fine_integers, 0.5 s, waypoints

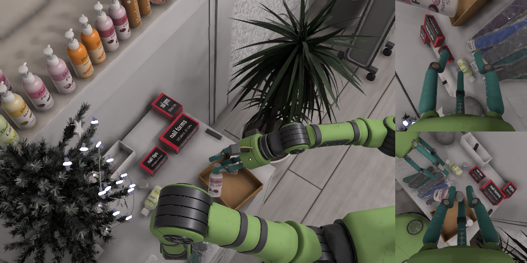R 375 344 859, 9 81 -59, 70 37 61, 25. L 314 451 768, 69 -11 -71, -65 -51 -56, 56. Camera -92 440 1891, 49 -5 -87, -15 -99 -3
37517,34427,85853,-10385,-23582,-12573,2452,31375,45094,76785,-22950,13705,-10205,5577

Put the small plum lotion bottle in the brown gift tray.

36547,32905,83290,-7453,-27024,-14183,1374,36452,49834,73643,-23712,15570,-4024,5577
